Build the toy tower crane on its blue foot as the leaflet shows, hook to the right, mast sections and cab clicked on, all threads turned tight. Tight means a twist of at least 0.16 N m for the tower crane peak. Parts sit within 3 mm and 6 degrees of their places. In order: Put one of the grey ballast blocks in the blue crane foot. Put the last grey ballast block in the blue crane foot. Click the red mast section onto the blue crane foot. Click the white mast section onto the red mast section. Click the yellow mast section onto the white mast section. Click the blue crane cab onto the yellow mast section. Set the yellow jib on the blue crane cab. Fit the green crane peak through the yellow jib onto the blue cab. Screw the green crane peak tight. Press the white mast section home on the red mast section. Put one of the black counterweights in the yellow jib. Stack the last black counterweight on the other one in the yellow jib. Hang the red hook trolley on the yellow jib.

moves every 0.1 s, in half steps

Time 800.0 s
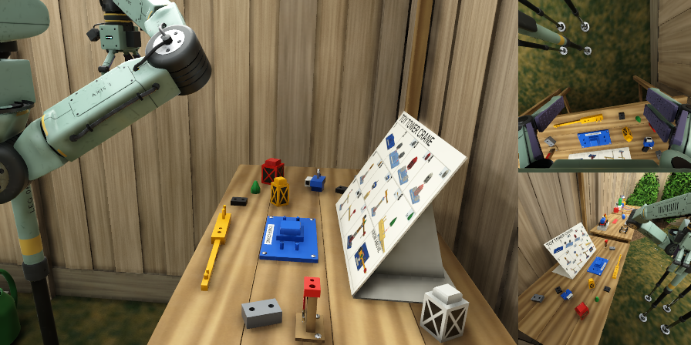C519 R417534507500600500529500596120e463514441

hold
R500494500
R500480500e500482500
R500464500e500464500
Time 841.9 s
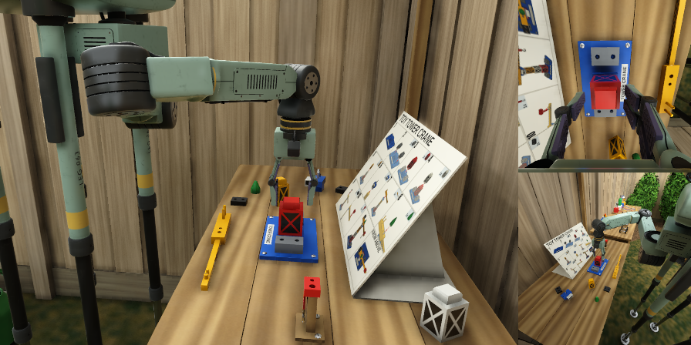C519 R518583459500600501401500513064e448519402

R521452429507522499500e459500495
R528478400509532498500e454516492
R531490392509534498500e459518493
R534490392509534498500e469516495
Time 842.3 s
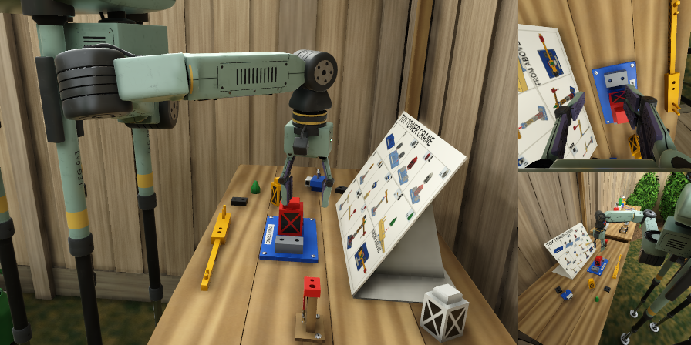C519 R524578439502600507406500534064e440520401

R538492394507534496500
R542496396507534496500
R546496397506534495500
R552496401508534494500
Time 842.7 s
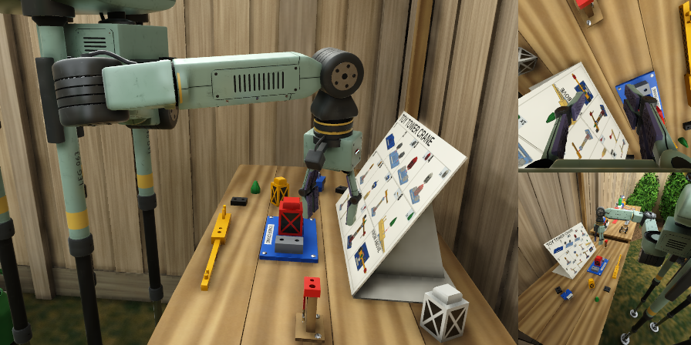C519 R533576417507599512417499555064e438523400

R559498400506536492500
R562502403505536493500
R564502406505536493500
R568500407505536493500
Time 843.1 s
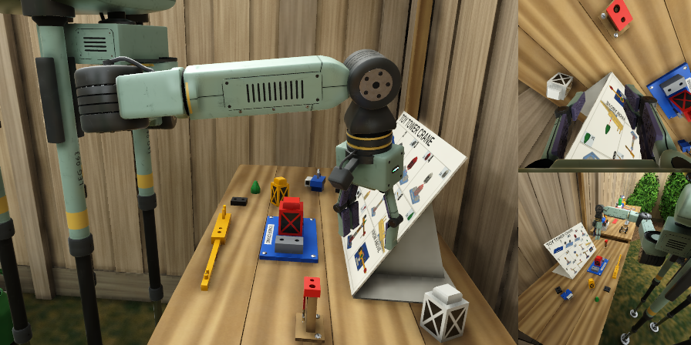C519 R545576397514598515433499575064e446525400

R575500409505536490500
R581500426502536490500
R588502446502536490500
R586508471501532492503
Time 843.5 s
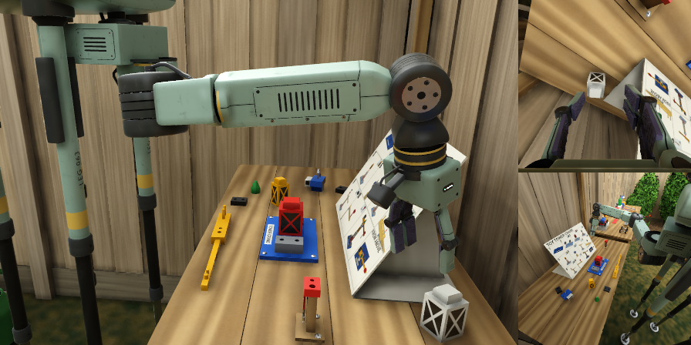C519 R561576383523596514454499589064e460527403

R571522494501526492503
R546530505499516496503
R524530506
R508522503499502498500
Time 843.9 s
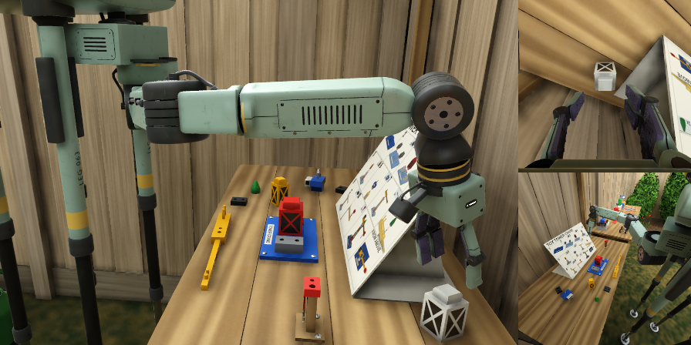C519 R569582383527596511463499593067e468530405

hold
hold
hold
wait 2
R500516500500500500497
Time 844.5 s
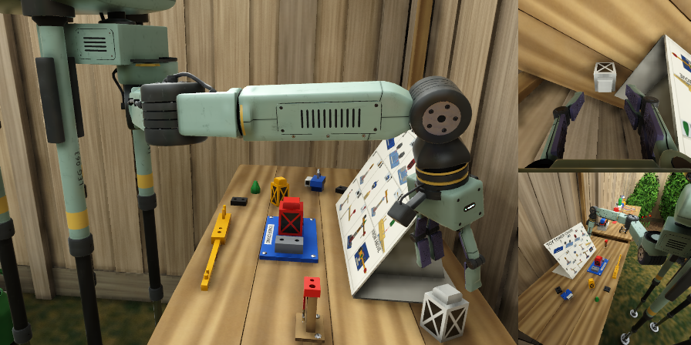C519 R569582383527596511463500593067e467531404

R500532500500498500493
R500546500
R501550502500500500494
R500552503500500500500
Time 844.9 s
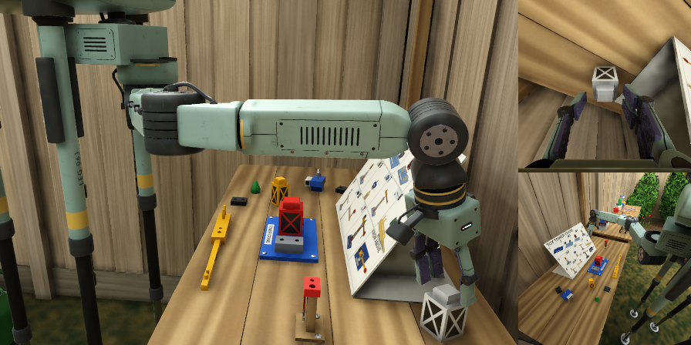C519 R570590383527596511462500593057e467535404

R500548500
R499540498
R500528500
R500514500
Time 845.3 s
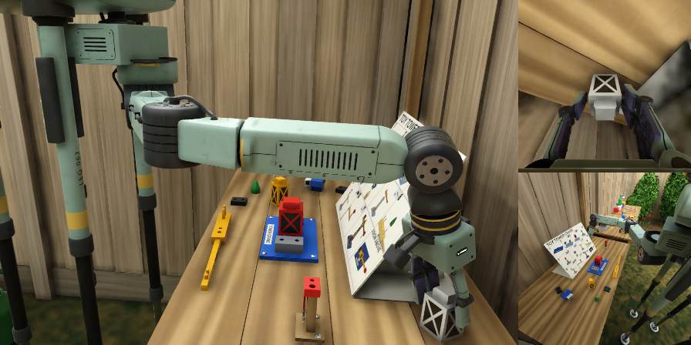C519 R570599383527596511462500593057e467539404

hold
R500500500
R500500500500500500478
hold
R500500500
hold
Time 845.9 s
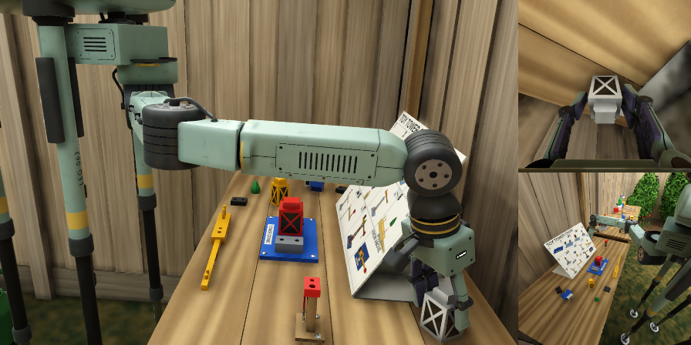C519 R570599383527596511462500593057e467539404

hold
hold
hold
hold
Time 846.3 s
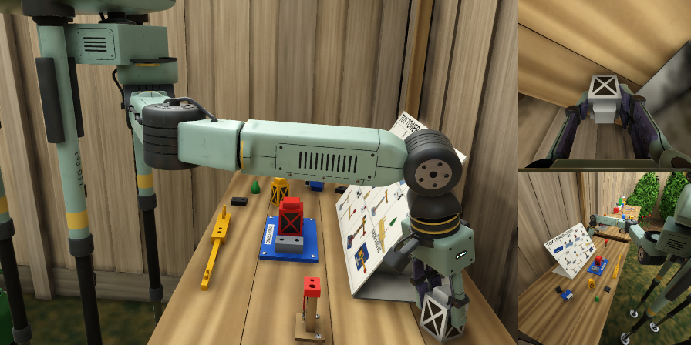C519 R570599383527596511462500593044e467539404

hold
hold
R500496500
R500482500
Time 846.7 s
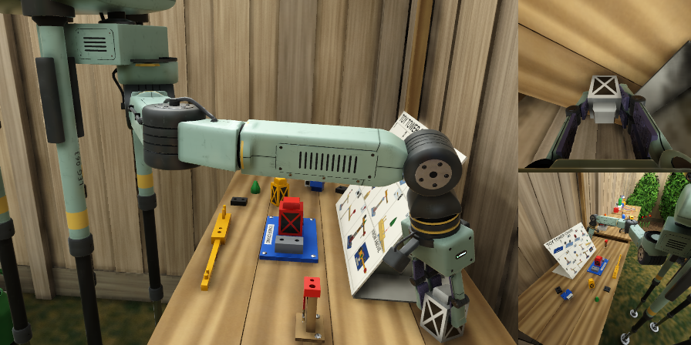C519 R570599383527596511462500593043e467539404

R500462500500500500490e503490500
R500436500
R500416500
R500414500
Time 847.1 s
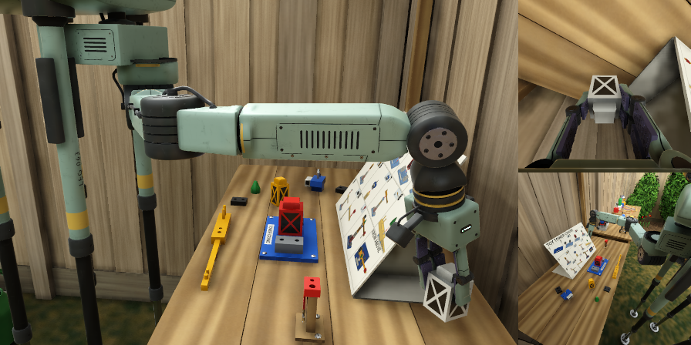C519 R570587383527596511462500593043e467534404

R500428500
R501450502
R501466502
R500484500
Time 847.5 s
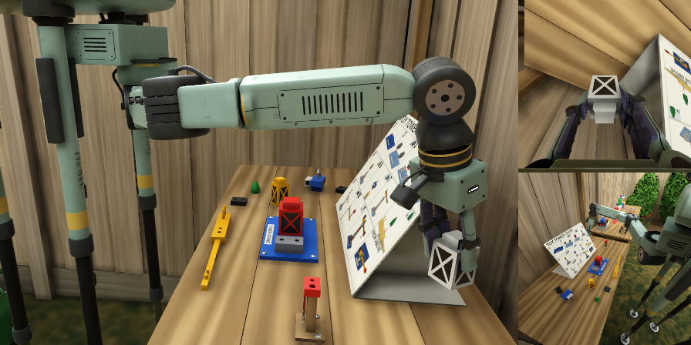C519 R570576384527596511462500593043e468528405

hold
hold
hold
R486492496500494500500
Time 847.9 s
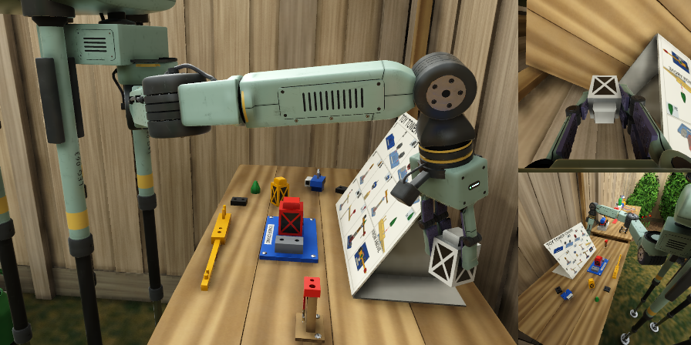C519 R569575384527596511462500592043e468528405

R469480495500488500500
R445466497502480499500
R427460510502472499500
R421466536500466500500
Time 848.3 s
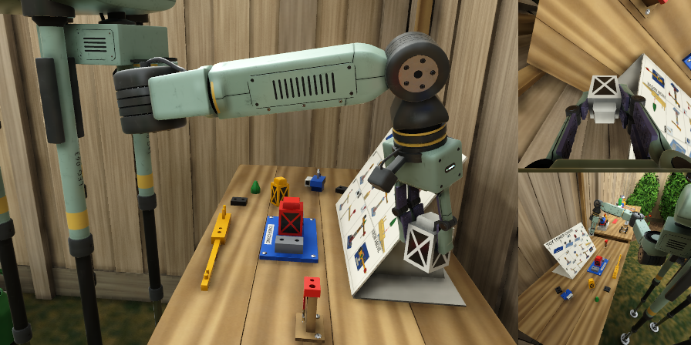C519 R557568384526595515448501585043e459526403

R421478565501464502500
R425490582501464502500
R426494592501464502500
R431498595501464502500
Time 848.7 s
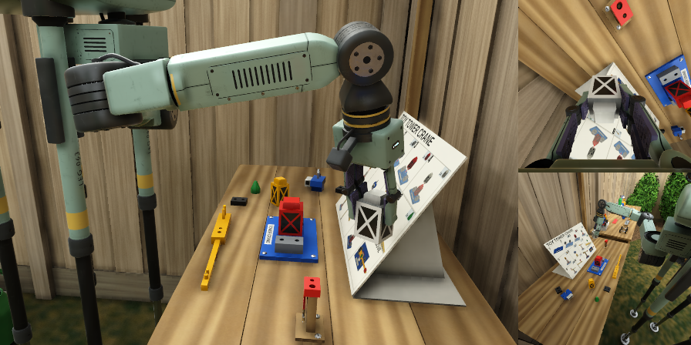C519 R542566401521596520428501570043e443525400

R436500597501464502500
R440500599503466503500e461512497
R444500601503466503500
R449500604503466500500
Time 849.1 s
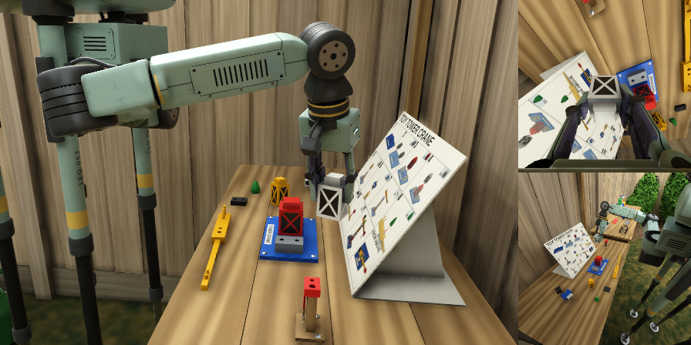C519 R530566421515596525414500550043e434526400

R453500608503464500500
R457500610501466502500
R463500611501466502500
R467502609501466502500
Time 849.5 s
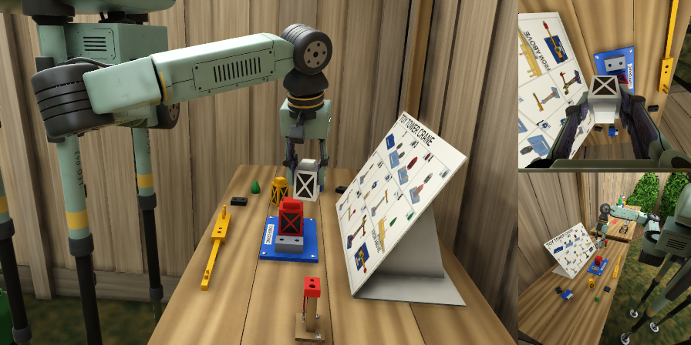C519 R522566443509596528404500528043e432526400

R471506601501470502500
R478520582503476500500e524514498
R484532556503484500500e515524495
R492534528503490500500e510526497
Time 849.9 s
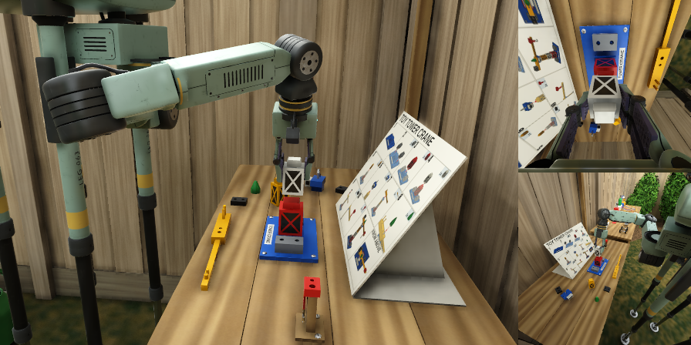C519 R518571458504596529401500513043e436528399

R498526510
R500514503
hold
R500500500
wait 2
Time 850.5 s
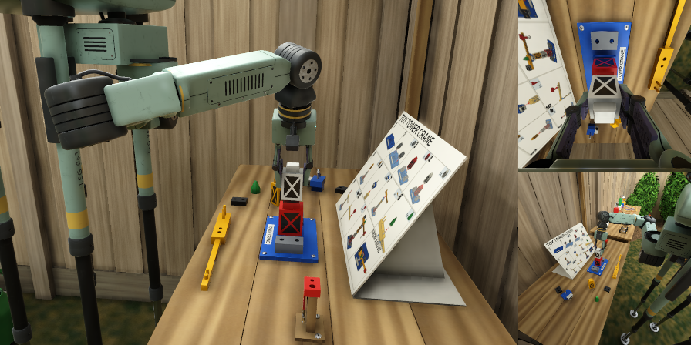C519 R517573459504595530401500512043e436530399

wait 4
R502504499
R502508499
R500514500
R499518498
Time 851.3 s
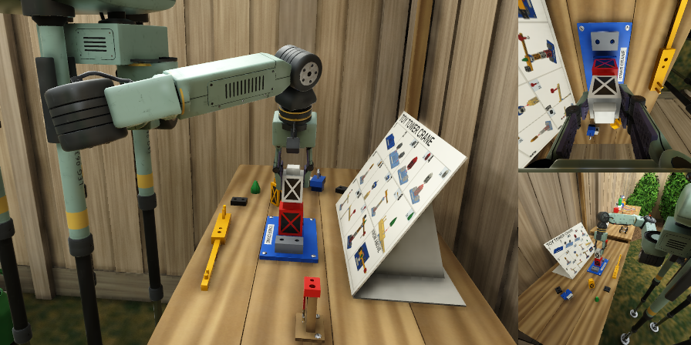C519 R518575459503595530401500512043e436531399

R499522498
R500524500
R503526500
R502524499498500501500
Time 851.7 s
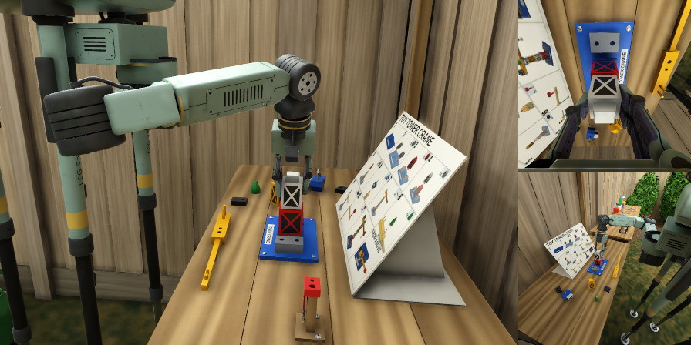C519 R517579459504595530401500512043e436533399

R504530499
R504536499
hold
hold
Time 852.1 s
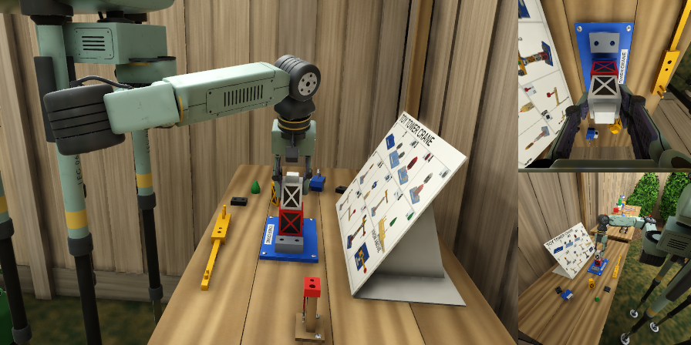C519 R517579459504595530401500512043e436533399

hold
R504530499
R503522500
R502514499
R502510499
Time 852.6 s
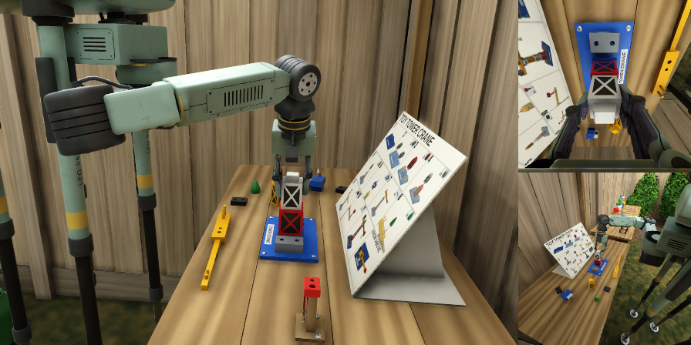C519 R517579459503595530401500512043e436533399

R502508499
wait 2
R502508499497502500513
hold
R503506500500500500500
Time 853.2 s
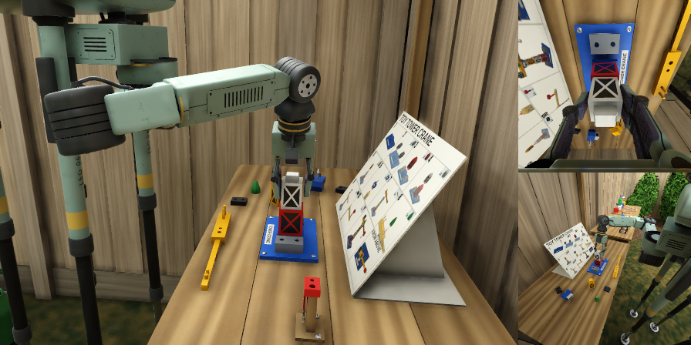C519 R518580458504596529401500513053e436533399

hold
hold
hold
R500492500
R499476498
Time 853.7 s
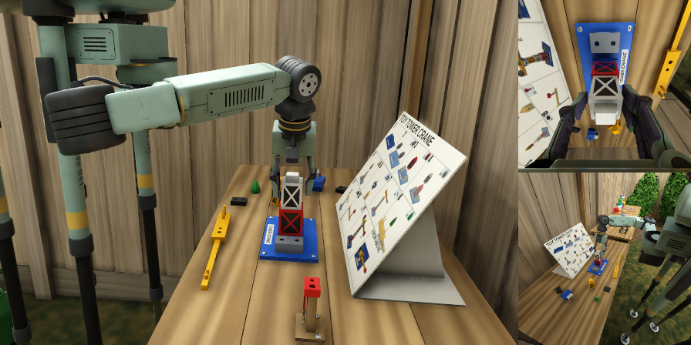C519 R518579459504595530401500513056e436532399

R500452500
R501428502e510466505
R513430518496494501500e535458507
R532452546491482502500e574458510
